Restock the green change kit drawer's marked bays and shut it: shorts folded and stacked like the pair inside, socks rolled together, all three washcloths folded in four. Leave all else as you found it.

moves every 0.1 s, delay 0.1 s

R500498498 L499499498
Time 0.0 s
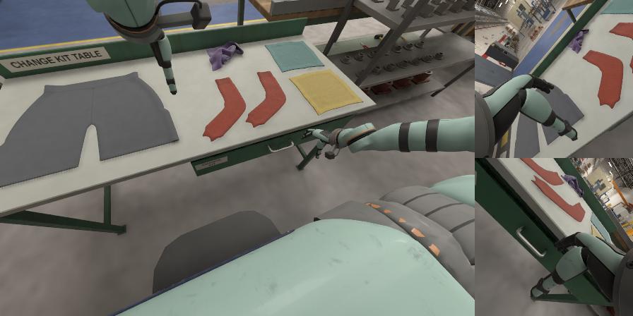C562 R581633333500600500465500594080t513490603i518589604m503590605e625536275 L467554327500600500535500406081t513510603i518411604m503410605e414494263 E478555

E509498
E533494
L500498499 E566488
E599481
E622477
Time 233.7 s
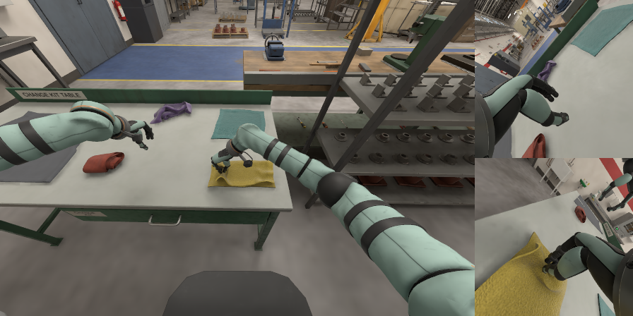C549 R484630343498600500400498502000t513527604i518540605m503539605e561587295 L422598352500600509498509400036t513485605i517436606m503437605e374548268 E500542

R500502499500500499500
hold
hold
Rt505538479
Rt503528487i498485491m501495495
Rt501506498i500509501m500512499
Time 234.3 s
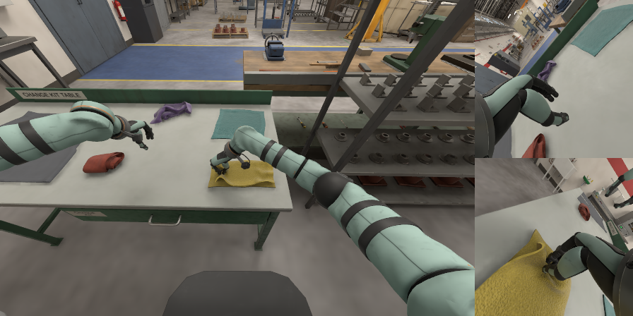C549 R484632343500600500400500502000t513527604i518540605m503539605e559587295 L422598352500600509498509400036t513485605i517436606m503437605e374548268 E500542

Rt500487501i500525502m500522501
Rt500484501i500524500m500524501
Rt499482501i500520498m500518500
Rt500492500i500508498m500509499
Ri500502500m500503500
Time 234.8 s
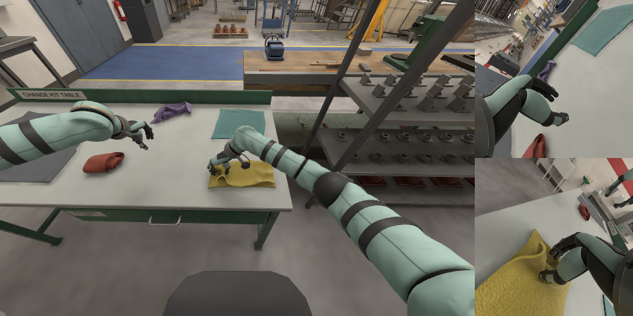C549 R484632343500600500400500502039t513513605i518566605m504565605e559587295 L422598352500600509498509400036t513485605i517436606m503437605e374548268 E500542

Ri500499501
hold
Rt500501500m500499500
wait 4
R500495498t500498500i500501500m500502500
R498491497501500501500t500497500i500502500
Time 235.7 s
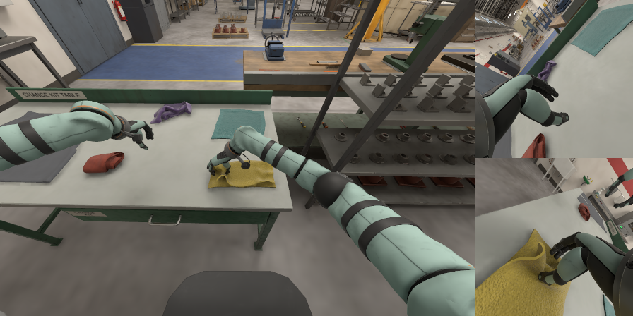C549 R484632343500600499400500502040t513513605i518566606m504566606e559587295 L422598352500600509498509400036t513485605i517436606m503437605e374548268 E500542

R497486497501500502500t500494500i500505500m500505500
R496482496500500502500t500498500i500502500m500502500
R496485496500500502500t500495500i500505500m500505500
R497490497
R499494498t500497500
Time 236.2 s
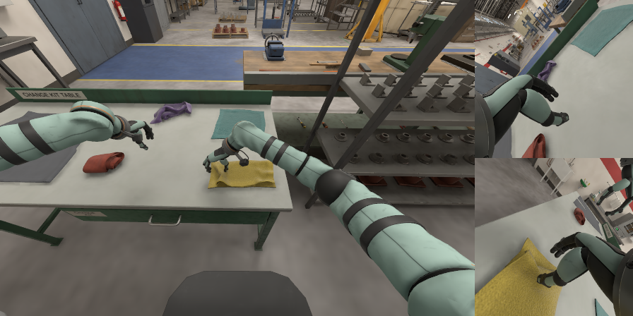C549 R481625341497600500400497502050t513508605i518571606m504571606e560586295 L422598352500600509498509400036t513485605i517436606m503437605e374548268 E500542

hold
hold
R501501498
R502504498t500501500i500501500
R503510498i500499500m500499500
R503515497
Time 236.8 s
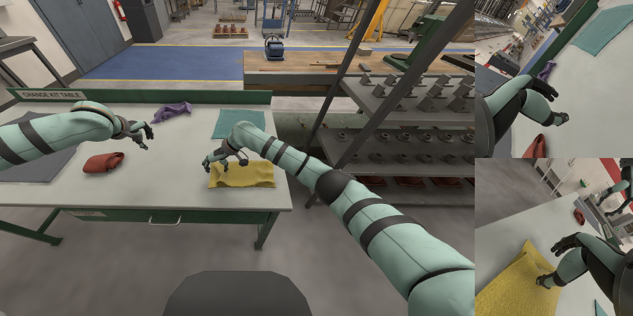C549 R481626341497600500400497502054t513506605i518573606m504573606e560586295 L422598352500600509498509400036t513485605i517436606m503437605e374548268 E500542

R504516497t500504500i500498500m500498500
R504516497t501500500i500499500m500499500
R503511498t500499500
R502506498
hold
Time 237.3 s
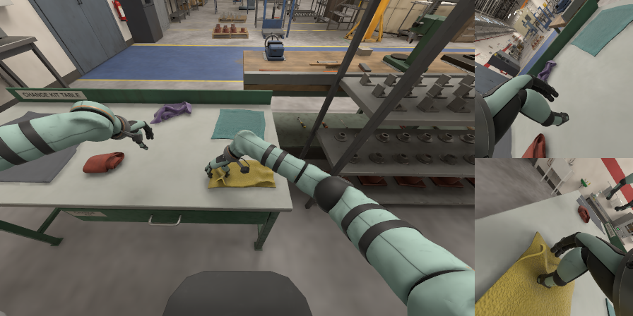C549 R482634340497600500400497502050t512509604i518571606m504571606e560590293 L422598352500600509498509400036t513485605i517436606m503437605e374548268 E500542

R503505499
R503505500499500501500t502497500
hold
Rm500501500
Rt502502501i500498500m500497500
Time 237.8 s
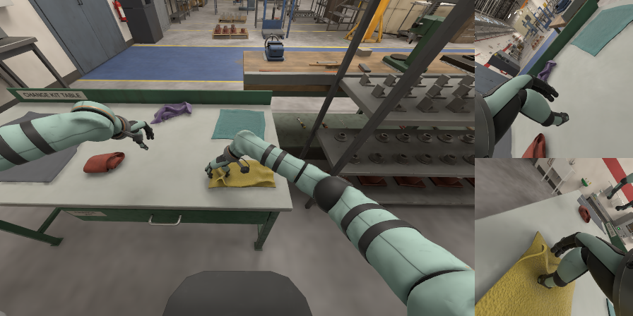C549 R482634341498600500400498502050t512509604i518571606m504571606e560590294 L422598353500600509498509400036t513485605i517436606m503437605e374548268 E500542

R502504499t501505501i500496500m500495500
hold
Ri500496500m500494500
Rt501504500i500495500m500494500
Rt501504500i500495500m500494500
Rt501500500i500495500m500494500
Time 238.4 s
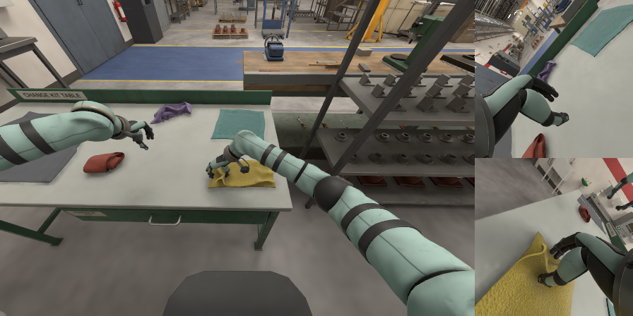C549 R482634341498600500400498502042t512510605i518566606m504564606e560590294 L422598353500600509498509400036t513485605i517436606m503437605e374548268 E500542

Ri500494500m500494500
Rt501500500i500494500m500494500
Ri500494499m500494499
Ri500494499m500494499
Ri500494500m500494500
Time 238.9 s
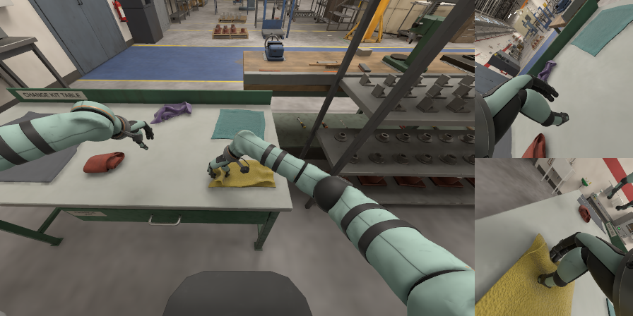C549 R482634341498600500400498502035t512509604i518558605m504556606e560590294 L422598353500600509498509400036t513485605i517436606m503437605e374548268 E500542

hold
Ri500496500m500495500
Ri500495500m500495500
Ri500495500m500495500
Ri500495500m500495500
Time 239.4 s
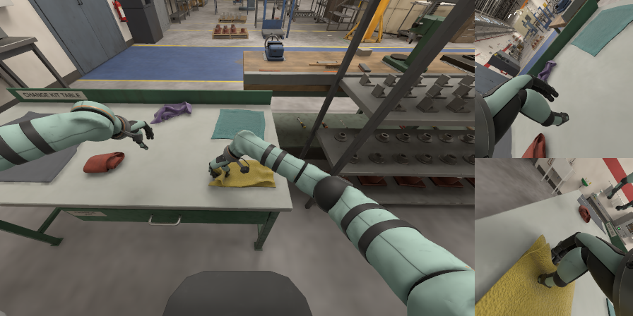C549 R482634341498600500400498502027t512509604i518551605m504548605e560590294 L422598353500600509498509400036t513485605i517436606m503437605e374548268 E500542

Ri500494500m500494500
Ri500494500m500494500
Ri500494499m500494499
Ri500494498
Rt501513499i499494498m500497498
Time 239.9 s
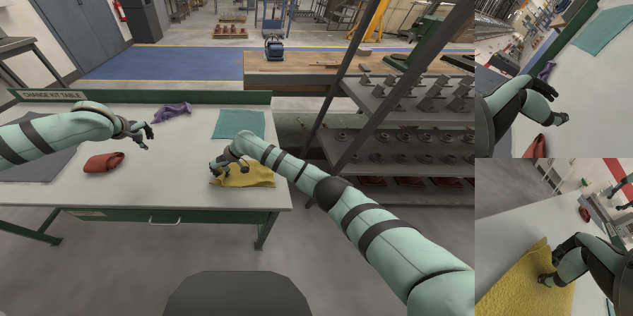C549 R482634341498600500400498502019t512509604i518543606m504540606e560590294 L422598353500600509498509400036t513485605i517436606m503437605e374548268 E500542

Rt503528495i498487494m501493496
Rt504541487i497480488m501489493
Rt505541484i497478486m501488493
Rt505538484i496479486
Rt506537483i496479485
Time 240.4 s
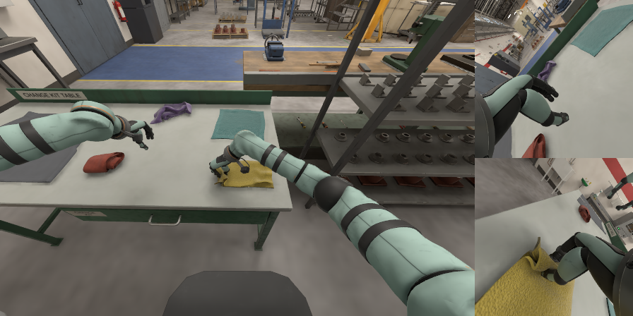C549 R482634341498600500400498502003t512521603i517536603m504537604e560590294 L422598352500600509498509400036t513485605i517436606m503437605e373548268 E500542

Rt506538482
hold
Rt506538482
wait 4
R502501499500500501500
R503498499500500502500
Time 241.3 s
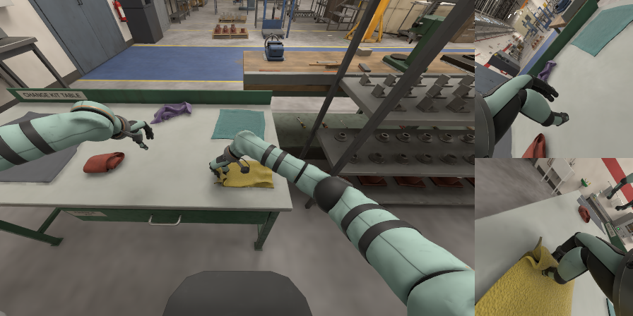C549 R482634341497600500400497502001t512522603i518536603m503537605e560590294 L422598352500600509498509400036t513485605i517436606m503437605e374548268 E500542

R504492499500500503500
R505486499500500503500
R505482499500500504500
R504482498500500504500
R503487498
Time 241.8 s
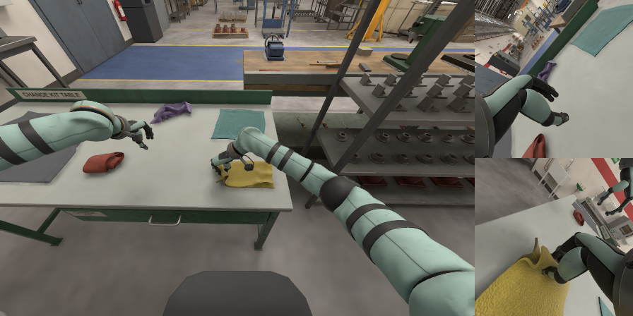C549 R484628340492600500400492502001t511523603i518536603m503537605e564590293 L422598352500600509498509400036t513485605i517436606m503437605e374548267 E500542

R502492499500500501500i496478485
R501495500
R501497499499500501500
Rt506537482
hold
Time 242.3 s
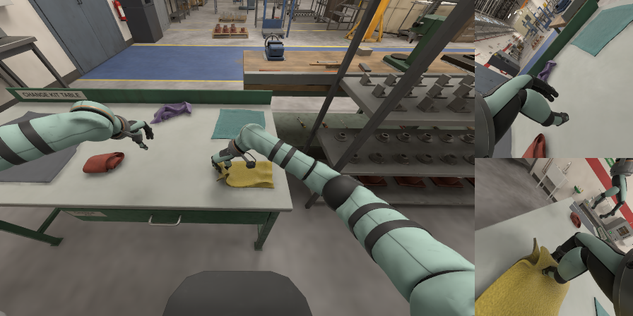C549 R484625340490599500401490502001t511523603i517536603m503537605e565589293 L422598352500600509498509400036t513485605i517436606m503437605e374548267 E500542

hold
R503497499
R504495499501500502500
R507492499501501504500
R510489499500500505500
R513487500500500506500
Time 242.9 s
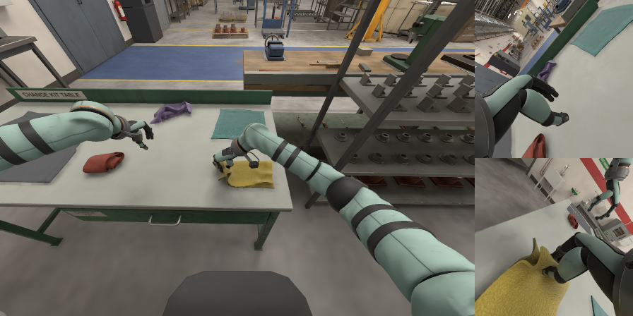C549 R486623340486599501401486502001t511523603i518537604m503538605e568590292 L422598352500600509498509400036t513485605i517436606m503437605e374548267 E500542

R515488500500500507500m502487491
R516490499499500508500
R517492499499500508500
R519493500500500507500
R519494499500500508500
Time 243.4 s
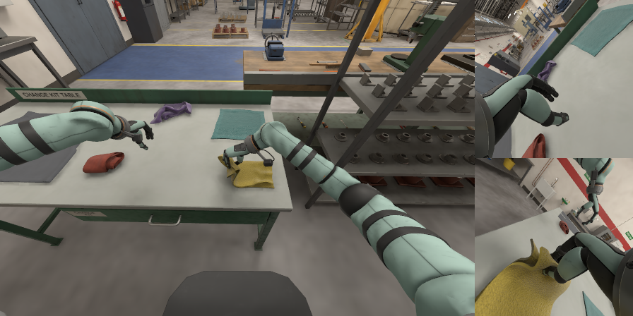C549 R494618340472596500404472502001t511524603i518537604m503538605e576592289 L422598352500600509498509400036t513485605i517436606m503437605e374548267 E500542

R520496499500500508500
R520496499500500508500
R520497499500500508500
R519499499500500508500
R519501500500500508500
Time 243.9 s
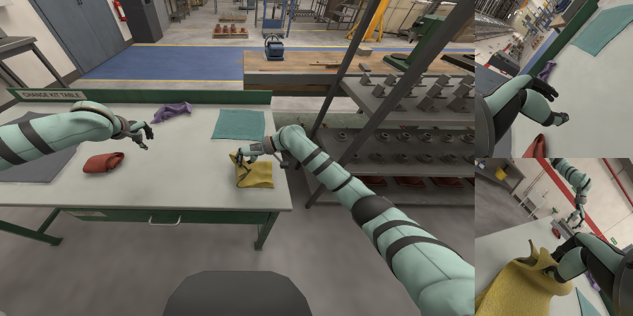C549 R504616340458591501409458502001t511524603i518537604m503538605e583596283 L422598352500600509498509400036t513485605i517436606m503437605e373548268 E500542

R518503500500500507500
R517506500500500507500
R517509500500500508500
R517510499500500508500
R516511499500500507500
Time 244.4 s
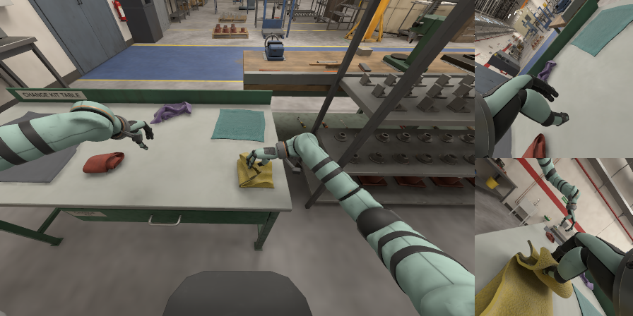C549 R513620341445584501416445502001t511524603i518537604m503538606e587601277 L422598352500600509498509400036t513485605i517436606m503437605e373548268 E500542

R514512499500500506500
R513512499500500504500
R511511499500500503500
R509509499500500502500
R506506499500500501500
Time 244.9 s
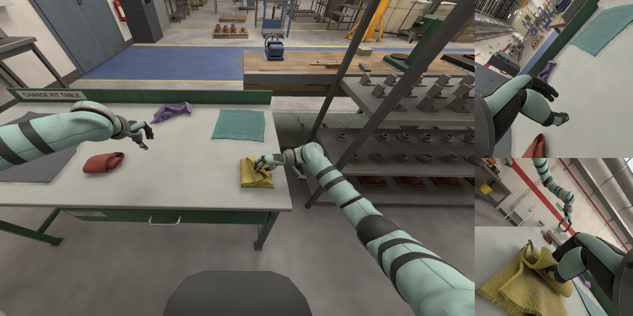C549 R520627341438578501422438502001t511524603i518537604m503538606e587605273 L422598352500600509498509400036t513485605i517436606m503437605e373548268 E500542

R504504499500500501500
hold
hold
hold
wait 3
R501498499500500498500t505533484i497481487m502489492
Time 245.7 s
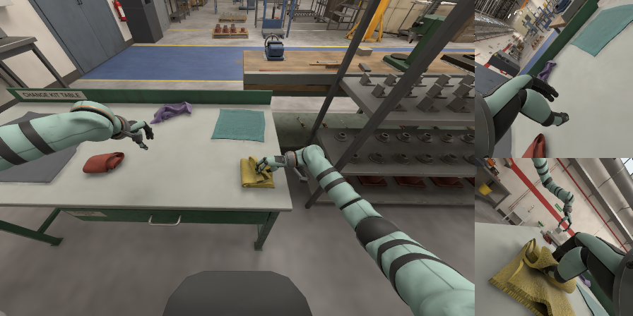C549 R521629341437578501422437502001t511524603i518537604m503538606e586606273 L422598352500600509498509400036t513485605i517436606m503437605e373548268 E500542

R501496499500500496500t503519494i499496497m500503498
R501496499500500495500t502501500i500516501m500518501
R501497499500500494500t501493501i500520502m500519500
Rt502490501i500521500m501518499
Rt501491501m501510499
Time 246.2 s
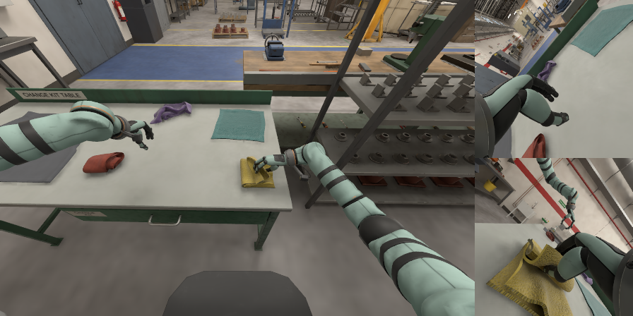C549 R522628341443582501418443502013t512525603i518550605m503552606e588604273 L422598352500600509498509400036t513485605i517436606m503437605e373548268 E500542

Rt500496501i500505500m501504500
Rt500499500
Rt500501500i500498500m500499500
hold
R500498499
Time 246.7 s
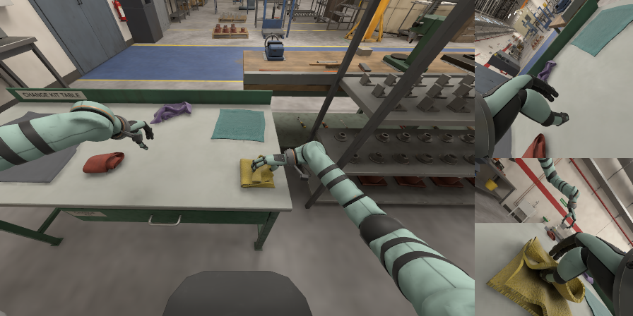C549 R522628341444583501417444502031t513517604i518562605m504561605e588604274 L422598352500600509498509400036t513485605i517436606m503437605e373548268 E500542

R500497499
hold
hold
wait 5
R502499498500500498500
R504498498500500497500
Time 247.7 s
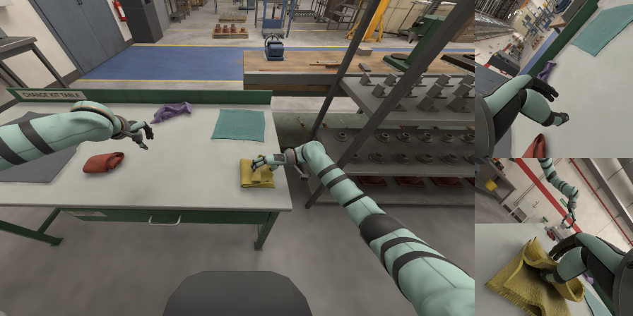C549 R522628341444583501417444502030t513518604i517561605m504561605e588604274 L422598352500600509498509400036t513485605i517436606m503437605e373548268 E500542

R506497499500500495500
R509497500500500492500
R512498499500500490500
R513498498500500490500
R514497499500500490500
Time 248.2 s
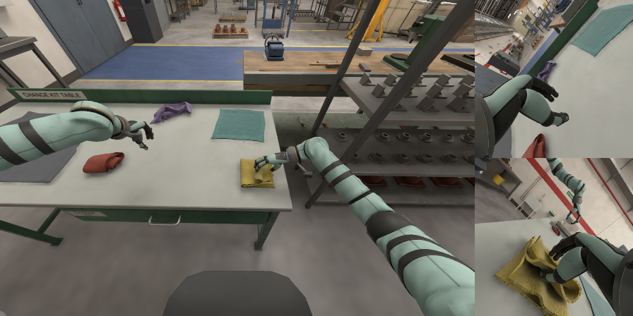C549 R526628340455589501411455502030t513518604i517561605m504561605e592600274 L422598352500600509498509400036t513485605i517436606m503437605e373548268 E500542

R514497499500500491500
R514498499500499492500
R515498499500499493500
R515497499500500493500
R514497499500500493500
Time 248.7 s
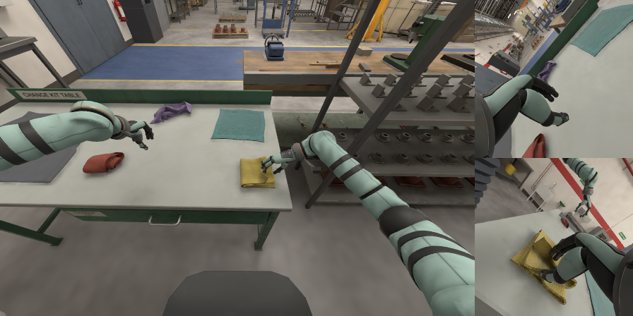C549 R534627340470595500405470502030t513518604i517561605m504561605e597595275 L422598352500600509498509400036t513485605i517436606m503437605e373548268 E500542

R512497499500501494500
R510497499500501495500
R509494499500502496500
R507491500500503497500
R507487500500503497500
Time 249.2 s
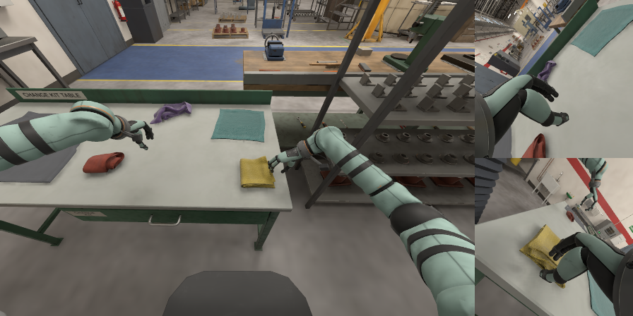C549 R541626340481598500402481504030t513518604i517561605m504561605e601591275 L422598352500600509498509400036t513485605i517436606m503437605e373548268 E500542

R506485500500503497500
R504484500500503498500
R503485500500503498500
R502489499
R502493499500501499500
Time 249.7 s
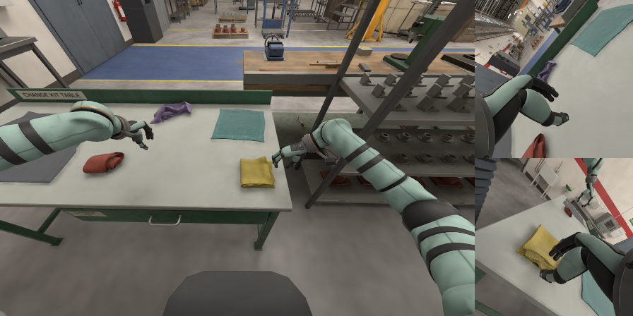C549 R544619341486599501402486510030t513518604i517561605m504561605e605587276 L422598352500600509498509400036t513485605i517436606m503437605e373548268 E500542

R501496500
hold
hold
hold
B504500500
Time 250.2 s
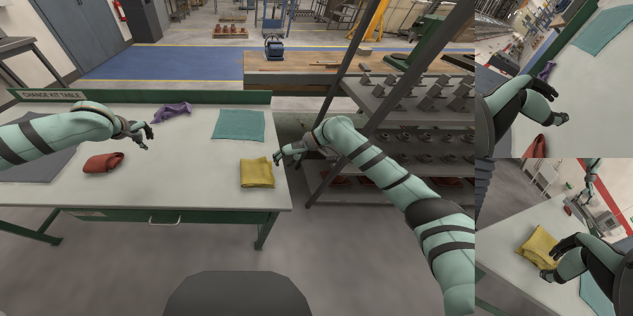C549 R544617341487599501401487511030t513518604i517561605m504561605e605586276 L422598352500600509498509400036t513485605i517436606m503437605e373548268 E500542

B515500500
B529500500
B540500500
B545500500
R500500503 B542499500
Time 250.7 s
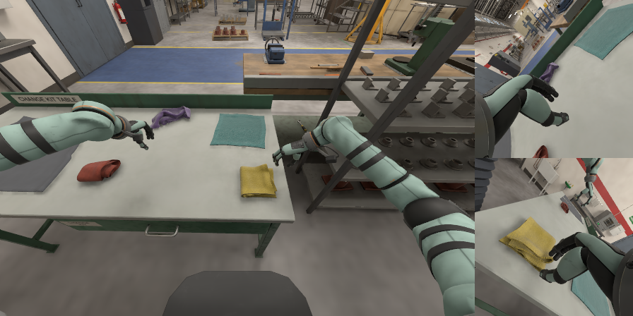C549 R544617342487599502401487511030t513518604i517561605m504561605e605586275 L422598353500600509498509400036t513485605i517436606m503437605e374549267 E500542

B532499500
B517500500
hold
hold
hold
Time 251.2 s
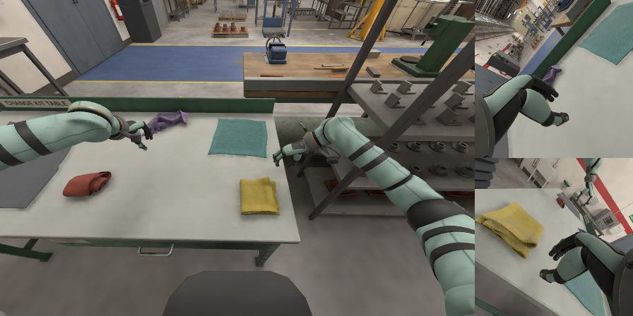C550 R544617340487599502401487511030t513518604i517561605m504561605e606586274 L422597351500600509498509400036t513485605i517436606m503437605e373547266 E500542

hold
hold
hold
hold
hold
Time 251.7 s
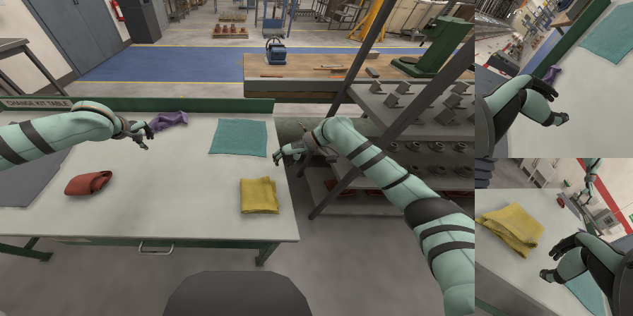C550 R544618341487599501401487511030t513518604i517561605m504561605e605586275 L422598352500600508498508400036t513485605i517436606m503437605e373548267 E500542

hold
hold
R500499501500501500500 L503499501
R499498502500503500500 L506499502
R499496503500506500500 L510499503
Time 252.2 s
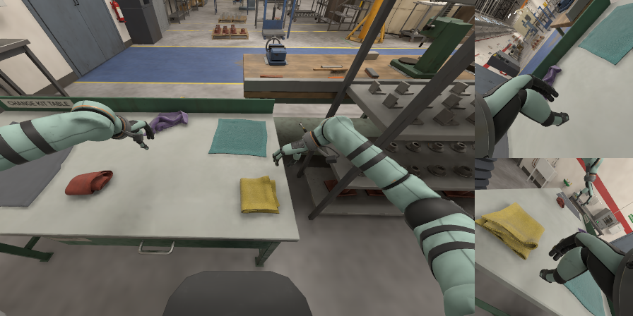C549 R544617341487599501402487512030t513518604i517561605m504561605e605586276 L423598352500600509498509400036t513485605i517436606m503437605e374548268 E500542

R499494505500508499500t500499500i500501500m500501500 L514498504500501500500
R498494507500510499500 L519499506
R497494509499512499500 L521500507m500499500
R496494509499514499500 L522501508499501500500
R496495509500514500500i500501500 L522502509
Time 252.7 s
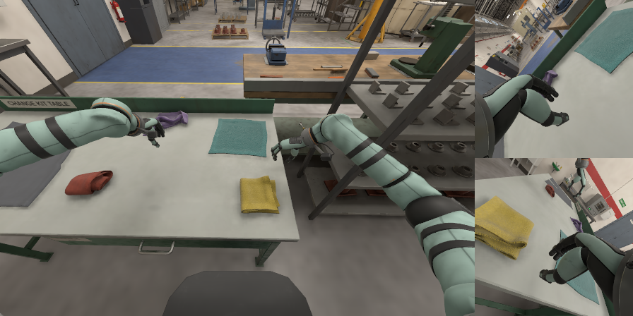C549 R543615346489599502405489530032t513517604i518561605m504562605e605585277 L432598356500600508497508400036t513485605i517436606m503436605e378551275 E500542

R496495509500513500500 L521502508
R496495509500513499500t500499500m500501500 L521503507500501500500
R495496509500514499500 L520504508
R495497509500514499500i500501500 L519504508500501500500t500501500
R496497509500513499500 L519504508
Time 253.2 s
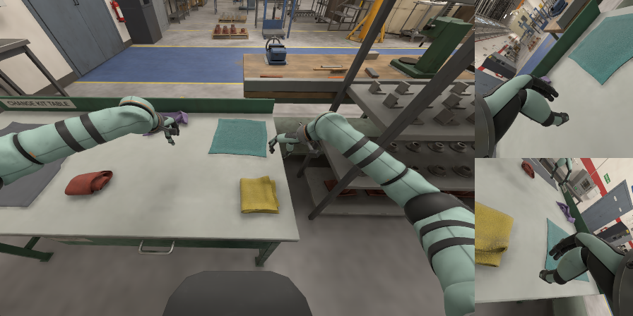C549 R540613351491599504417490554033t513517604i518562605m504563605e604583278 L443601361500600507495507400036t513485605i517436606m503436605e385555284 E500542

R495496509500513499500t500499500m500501500 L519505508499501500500
R495497509499514499500 L518505508
R495498509499514499500t500499500i500501500 L517505507
R495497509500513499500t500499500 L517506507500501500500
R495498509500513499500t500499500m500501500 L517507508i500499500
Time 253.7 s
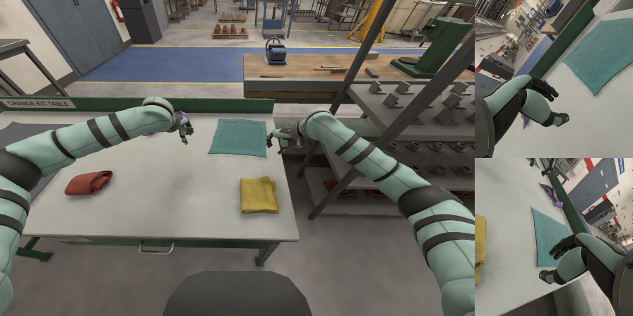C549 R538613357494600505433493574035t513516604i518563605m504563605e602582281 L453605366500600505494505400037t513486605i517436606m503436605e394559291 E500542

R494498509500513499500t500499500 L516507508
R494498509500514499500t500499500i500501500 L515507507500501500500
R494498509500514499500 L515507507
R495498509500513499500 L514507508500501500500
R494500509499513499500 L514507508
